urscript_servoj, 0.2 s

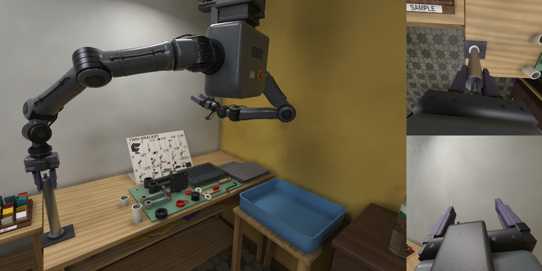R joints -44 20 -10 138 19 20 3, 376 -237 1286, 92 8 39, 6 -100 6, 94. L joints 77 58 -116 52 -56 16 -117, 469 612 992, 0 0 -100, -47 -88 0, 35. Torso joints 717. Base. Camera -407 881 1394, 53 -81 -26, -83 -55 2
servoj([-0.7601, 0.3425, -0.1750, 2.4051, 0.3240, 0.3435, 0.0515]) # right
rq_move(0) # right
servoj([1.3428, 1.0094, -2.0234, 0.9007, -0.9729, 0.2801, -2.0493]) # left
rq_move(161) # left
set_torso([0.717])
set_base([0.000, 0.000, 0.0000])

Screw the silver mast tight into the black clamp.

servoj([-0.7611, 0.3423, -0.1752, 2.4060, 0.3241, 0.3434, 0.0515]) # right
servoj([1.4183, 1.0089, -2.1750, 0.9540, -0.8928, 0.3142, -2.4279]) # left
rq_move(126) # left
set_base([0.000, 0.000, 0.0003])
